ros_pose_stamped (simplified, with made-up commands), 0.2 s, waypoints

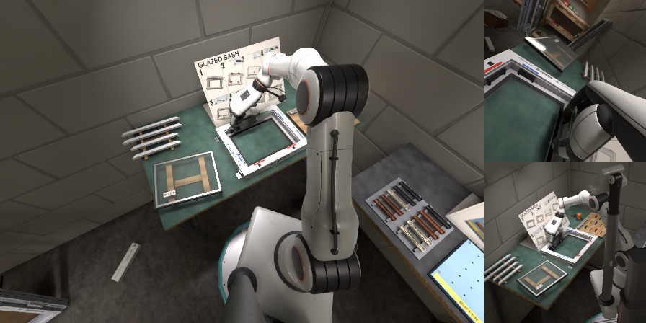R 537 352 39, 0 0 -100, -66 75 0, 35, tips 21 27 176, 23 105 178, 9 62 105, -14 58 92, -31 55 83. Base. Camera 4 178 698, 46 15 -87, 32 -95 0
pose: {position: {x: 0.5366, y: 0.3517, z: 0.0386}, orientation: {x: -0.352, y: 0.936, z: 0.001, w: 0.001}}
gripper: {position: 0.0353}
thumb: {thumb_x: 0.0215, thumb_y: 0.0270, thumb_z: 0.1763}
index: {index_x: 0.0227, index_y: 0.1054, index_z: 0.1779}
middle: {middle_x: 0.0092, middle_y: 0.0618, middle_z: 0.1048}
ring: {ring_x: -0.0138, ring_y: 0.0576, ring_z: 0.0920}
little: {little_x: -0.0306, little_y: 0.0549, little_z: 0.0834}
base: {forward: 0.0000, left: 0.0000, turn_left: 0.000}

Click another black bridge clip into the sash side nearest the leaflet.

pose: {position: {x: 0.5405, y: 0.3556, z: 0.0357}, orientation: {x: -0.351, y: 0.936, z: 0.001, w: 0.004}}
thumb: {thumb_x: 0.0214, thumb_y: 0.0264, thumb_z: 0.1764}
index: {index_x: 0.0207, index_y: 0.1064, index_z: 0.1779}
middle: {middle_x: 0.0092, middle_y: 0.0618, middle_z: 0.1050}
ring: {ring_x: -0.0138, ring_y: 0.0575, ring_z: 0.0939}
little: {little_x: -0.0303, little_y: 0.0548, little_z: 0.0835}
base: {forward: -0.0002, left: -0.0002, turn_left: 0.000}
